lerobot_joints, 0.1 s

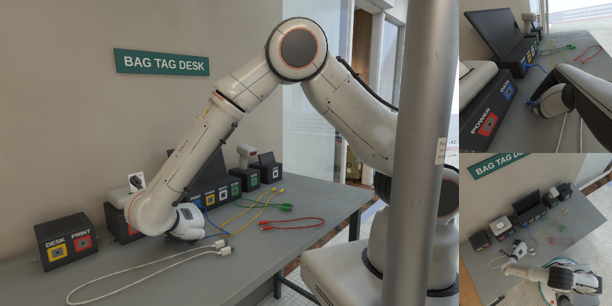R joints -74 37 104 141 -77 35, 432 479 873, 60 30 -74, 43 -90 -2, 0, tips 18 53 177, 24 78 179, 9 64 89, -15 61 79, -31 60 72. Torso joints 499. Base. Camera -303 465 1268, 95 -23 -20, -25 -97 -5
{"j1.pos": -74.1, "j2.pos": 37.0, "j3.pos": 103.7, "j4.pos": 141.3, "j5.pos": -77.3, "j6.pos": 35.3, "grip.pos": 0, "thumb_x.pos": 17.9, "thumb_y.pos": 53.3, "thumb_z.pos": 177.0, "index_x.pos": 23.6, "index_y.pos": 77.5, "index_z.pos": 179.2, "middle_x.pos": 9.4, "middle_y.pos": 64.1, "middle_z.pos": 88.7, "ring_x.pos": -14.7, "ring_y.pos": 61.3, "ring_z.pos": 79.0, "little_x.pos": -31.4, "little_y.pos": 59.8, "little_z.pos": 71.7, "t1.pos": 499.2, "forward.pos": 0.0, "left.pos": 0.0, "turn_left.pos": 0.0}

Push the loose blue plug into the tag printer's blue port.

{"j1.pos": -74.0, "j2.pos": 36.9, "j3.pos": 103.6, "j4.pos": 141.4, "j5.pos": -77.3, "j6.pos": 35.1, "grip.pos": 0, "thumb_x.pos": 22.3, "thumb_y.pos": 64.6, "thumb_z.pos": 173.7, "index_x.pos": 24.6, "index_y.pos": 64.6, "index_z.pos": 175.2, "middle_x.pos": 9.3, "middle_y.pos": 64.1, "middle_z.pos": 89.4, "ring_x.pos": -15.0, "ring_y.pos": 61.4, "ring_z.pos": 78.8, "little_x.pos": -30.6, "little_y.pos": 59.9, "little_z.pos": 71.6, "t1.pos": 499.1, "forward.pos": 0.0, "left.pos": -0.1, "turn_left.pos": 0.0}
